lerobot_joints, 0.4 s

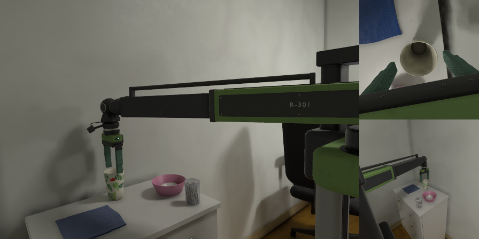R joints 70 350 0 -90 -70, 347 -818 137, 0 0 -100, 0 -100 0, 104. Torso joints 673. Camera 722 121 426, -62 -78 -10, -78 62 -4
{"j1.pos": 70.0, "j2.pos": 350.1, "j3.pos": 0.0, "j4.pos": -89.9, "j5.pos": -70.1, "grip.pos": 95, "t1.pos": 673.1}

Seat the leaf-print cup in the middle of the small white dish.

{"j1.pos": 70.1, "j2.pos": 350.0, "j3.pos": 0.0, "j4.pos": -89.9, "j5.pos": -70.1, "grip.pos": 95, "t1.pos": 651.3}
